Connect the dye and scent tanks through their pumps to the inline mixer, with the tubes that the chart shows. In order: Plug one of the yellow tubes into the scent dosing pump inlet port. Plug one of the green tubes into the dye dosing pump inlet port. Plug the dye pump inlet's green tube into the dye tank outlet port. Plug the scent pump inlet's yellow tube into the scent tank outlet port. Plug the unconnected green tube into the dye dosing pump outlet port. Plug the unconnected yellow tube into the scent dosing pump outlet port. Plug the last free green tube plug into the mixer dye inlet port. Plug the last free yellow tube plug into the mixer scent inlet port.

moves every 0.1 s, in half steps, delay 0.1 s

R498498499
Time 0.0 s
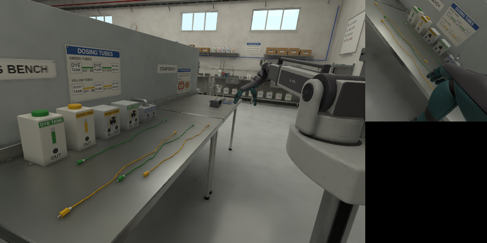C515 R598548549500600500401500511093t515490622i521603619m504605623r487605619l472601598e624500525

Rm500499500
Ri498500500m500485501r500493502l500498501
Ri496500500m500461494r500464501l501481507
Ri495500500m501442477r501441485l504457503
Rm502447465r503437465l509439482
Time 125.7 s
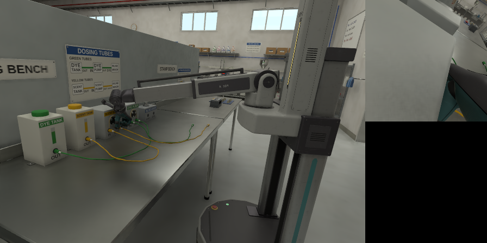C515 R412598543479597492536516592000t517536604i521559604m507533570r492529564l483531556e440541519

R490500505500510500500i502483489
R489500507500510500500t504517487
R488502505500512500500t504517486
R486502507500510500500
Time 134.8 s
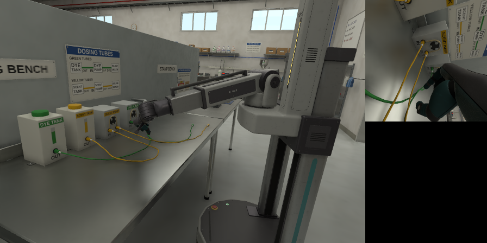C515 R456588509529576559419487557015t515523622i515571623m506536587r491532578l481532570e490545474

R512510486510472482500
R513510485510470482500
R514508486510470482500
R514508486509472484500
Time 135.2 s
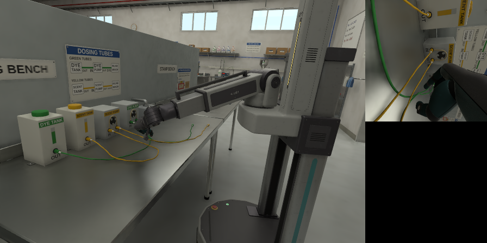C515 R459590506524566571407495536015t515523622i515571623m506536587r491532578l481532570e497548471

R512508486507478485500
R512508489508482488500
R512508489505486491500
R510508488502490494500
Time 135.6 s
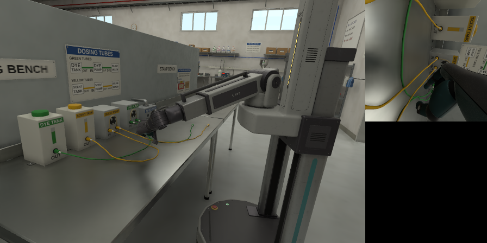C515 R462591503518559578402504520015t515523622i515571623m506536587r491532578l481532570e503549470

R506506492
hold
hold
hold
B499499500
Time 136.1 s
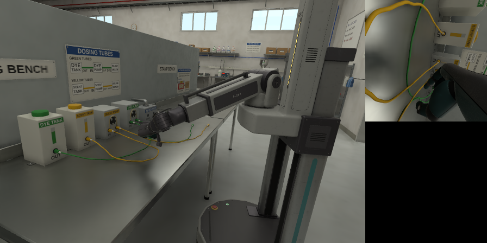C515 R463592501517558579402505517015t515523622i515571623m506536587r491532578l481532570e504550469

B497494500
B494487500
B491480500
B489474500
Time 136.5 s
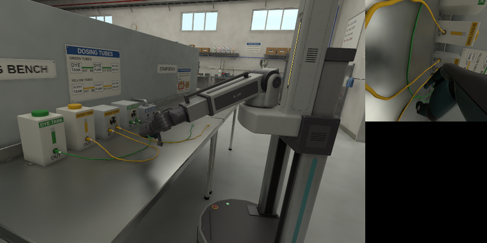C515 R465592505517558579402505517015t515523622i515571623m506536587r491532578l481532570e507550474

B486468500
B483463500
B481458500
B479453500
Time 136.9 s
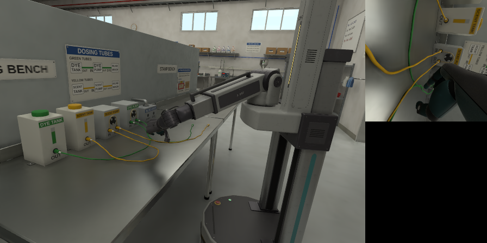C515 R474592519517559579402505517015t515523622i515571623m506536587r491532578l481532570e516550490

B477449500
B476446500
B475444500
B474442500
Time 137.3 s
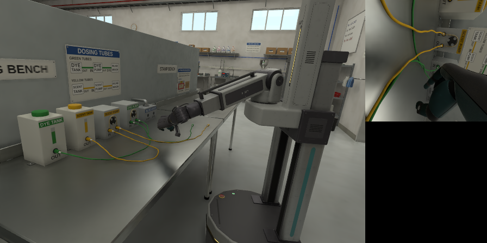C515 R486592541517559579402505517015t515523622i515571623m506536587r491532578l481532570e529550512

B473441499
B473441499
B474442500
B475444500
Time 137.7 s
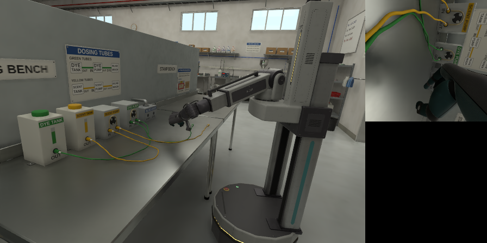C515 R501592566517559579402505517015t515523622i515571623m506536587r491532578l481532570e543550537

B476447500
B478450500
B479454500
B481458500
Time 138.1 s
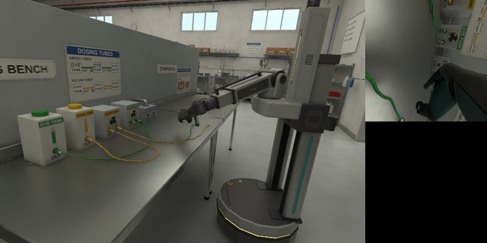C515 R515592590517559579402505517015t515523622i515571623m506536587r491532578l481532570e556550558

B484463500
B486469500
B489475500
B492482500
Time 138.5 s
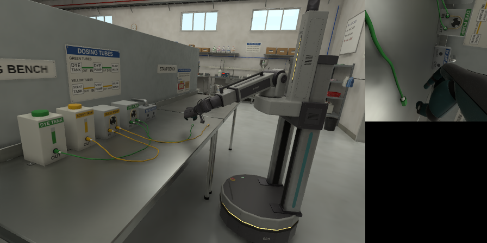C515 R522592603517559579402505517015t515523622i515571623m506536587r491532578l481532570e563550571

B495489500
B497495500
hold
hold
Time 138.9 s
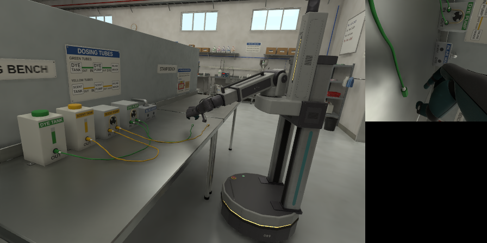C515 R525592606517559579402505517015t515523622i515571623m506536587r491532578l481532570e565550574

hold
hold
R501508508
R504518514
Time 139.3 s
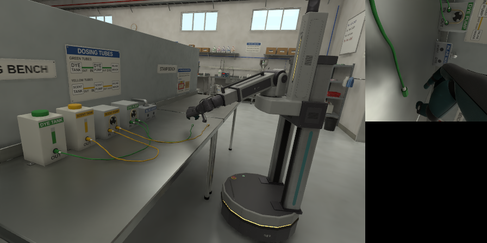C515 R525592606517559579402505517015t515523622i515571623m506536587r491532578l481532570e565550575

R504528520
R504534520
R503538515498500499500
R502538510
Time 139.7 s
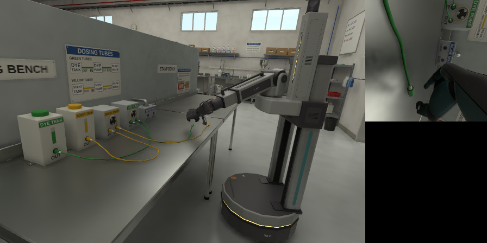C515 R526599610517559579402505517015t515523622i515571623m506536587r491532578l481532570e566556577

R500530506
R497520503
R499514502
R499510502
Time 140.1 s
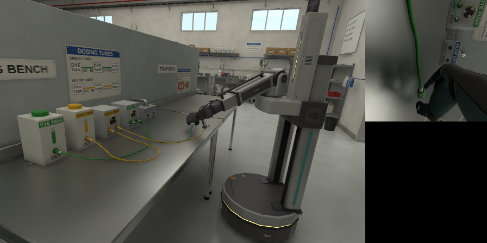C515 R526605611517559579402506517015t515523622i515571623m506536587r491532578l481532570e566561578

hold
hold
Rt500503500
Rt500506500i500497500
Rt500506500
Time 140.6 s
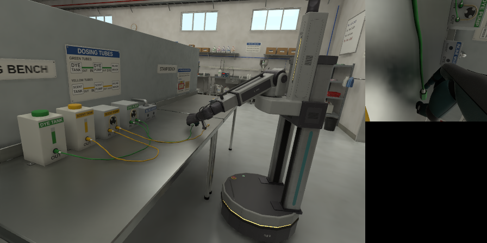C515 R526605611517559579402505517014t515524622i515571623m506536587r491532578l481532570e566561577

Rt500505500i500496500
R500502503t500505500i501495500
Rt500505500i501494500
Rt500505500i501493499
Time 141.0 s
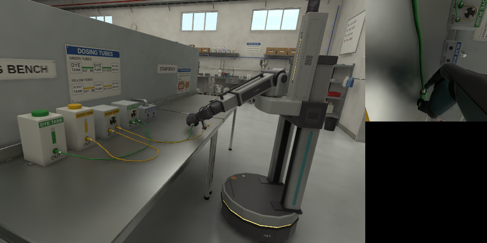C515 R526605611517559579402505517006t515531622i515569623m506536587r491532578l481532570e566561578

Rt500505500i501494499
hold
Rt500504500i500498500
Rt501505498i501497500m500500499
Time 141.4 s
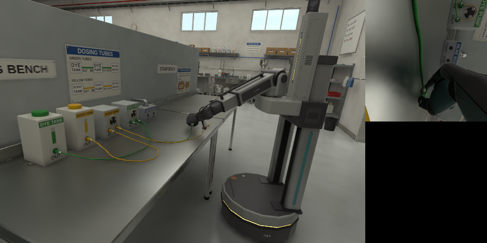C515 R526605611517559579402505517000t515535622i515566622m506536587r491532578l481532570e566561578

Rt502518492i502483496m500499497r500499497l501500498
Rt504529484i505470489m500498496r500499496l502499496
Rt504530482i506466486m500498496r500499496
Rt504529484i506467486m500498496r500499496l502500496
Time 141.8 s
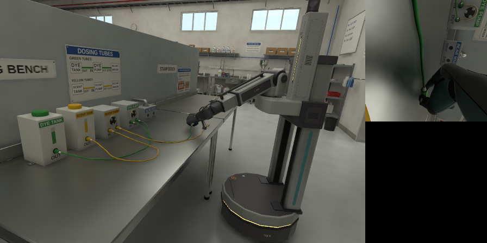C515 R526605611517559579402505517000t516541620i516563622m506535585r491531576l482532567e566561578

Rt504528484m500498496r500499496l502500496
Rm500498496r500499496
Rm501498496r500499496l501499496
Rm501499496r500499496l500499496
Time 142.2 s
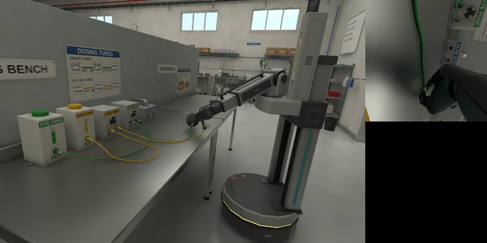C515 R526605611517559579402505517000t516540621i516563622m506534582r492530572l484531563e566561578

Rm501499496r500499496
Rm500499496r500499496l500500497
Rm500499496r500500496
Rm500499496r500500496
Rm500499496r500500496
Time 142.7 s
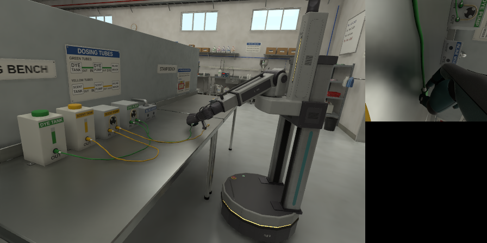C515 R526605611517559579402505517000t516540621i516563622m507533576r492528566l483531557e566561578

Rm500499496
Rm500499496
hold
R497496503m500500497l501500500
R496486505
R492474506498498499500t503526486i505469488m500500497r500501498
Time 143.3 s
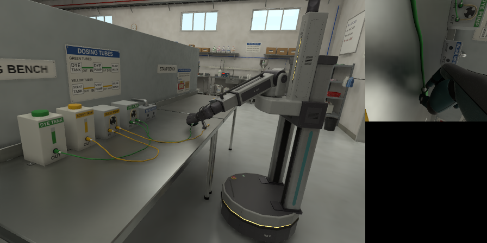C515 R526604611517559579402506517000t516540621i516563622m507532571r492528565l483531556e566560578

R486464507500494497500t502518492i503478493r500500497
R477460512500486494500t501511496i502485496
R466460516498478493500t501513495i502483496r500500498
R459464520498472490500t501518492i503480494
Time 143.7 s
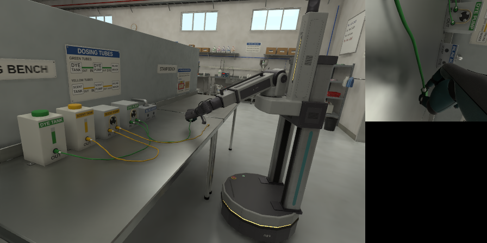C515 R521596613511559580401510507000t516538622i516563622m507532569r492528564l483531556e565551582

R455470522496466489500t502522489i504477492
R452476522495464490500t503526487i505474491
R451480527494464492500t504529485i506471489
R450482528494462492500t504531482i506468486
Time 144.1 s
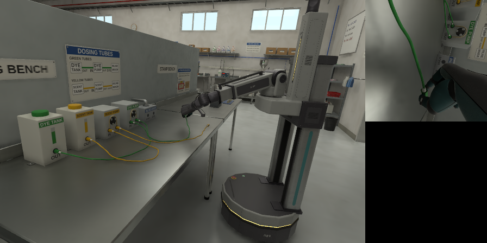C515 R510590618496561579403518481000t515539621i516562622m507532569r492528564l483531556e561544592

R448486527492462494500
R447488528490464497500t504530483i506467486
R447488528490462499500
R447488528490462502500
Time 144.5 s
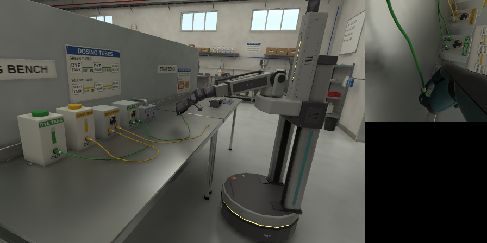C515 R498587623477566571414519454000t515539621i516562622m507532569r492528564l483531556e556540606

R446488530492462504500
R446488530492462506500
R448490530492464509500
R450492531492464512500
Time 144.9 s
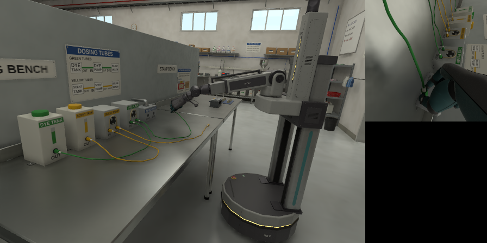C515 R486584629456569558429513430000t515539621i516562622m507532569r492528564l483531556e550538621

R450496534492464512500
R450502534494464513500
R450508531494466513500
R453510528494470513500
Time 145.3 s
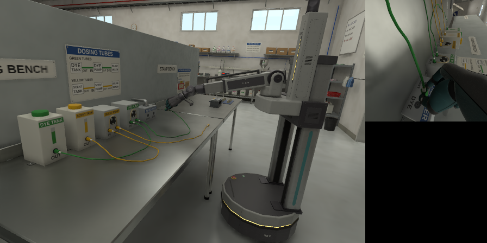C515 R474584635436566541449504414000t515539621i516562622m507532569r492528564l483531556e542541636

R455508525497476513500
R462506520498484509500
R470506517499492504500
R482504509t503523489i504475491
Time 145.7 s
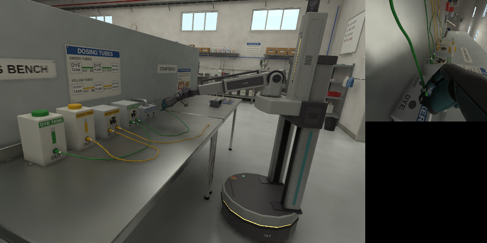C515 R466586639428562531461500408000t515539621i516562622m507532569r492528564l483531556e535545645

R495502503t502515493i502483495l500501500
Rt502512495i502486496
Rl500500501
R499502502t501513495
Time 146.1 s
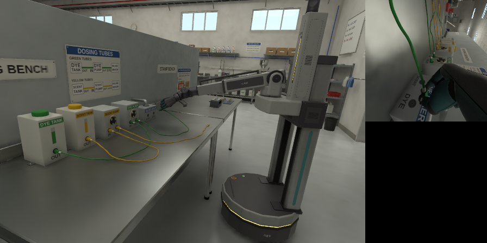C515 R465586640427561531461500408000t516538622i516563622m507532569r492529563l483531555e534546646

R493514505
R487530510498498499500
R479542516
R472544521501498498500
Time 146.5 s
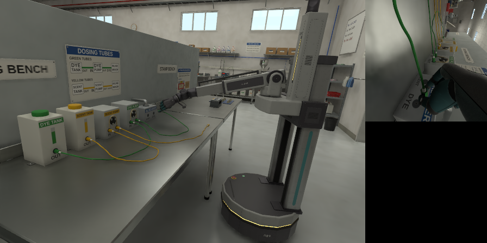C515 R462592641427562530461500408000t516538622i516562622m507532569r492529563l483531556e531551648

R472526518
R477508512
R484500507i502487497
R488500505
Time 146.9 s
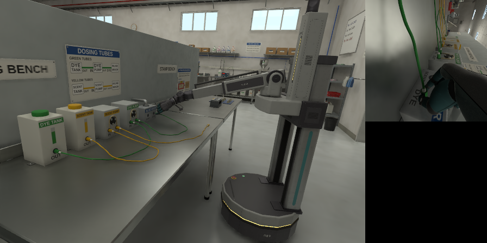C515 R457595644428562530462500407000t516538622i516563622m507532569r492529563l483531556e525554651

R489500504
R489500504i502486496
hold
Rt500516494i502485496m500500501
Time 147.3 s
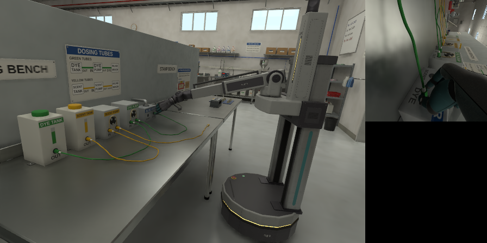C515 R455595645428562530462500407000t516538622i516562622m507532569r492529563l483531556e524554651

Rt501519491i503481494
Rt501522490i504477493
Rt502525487i505473490
Rt503529484i506468487
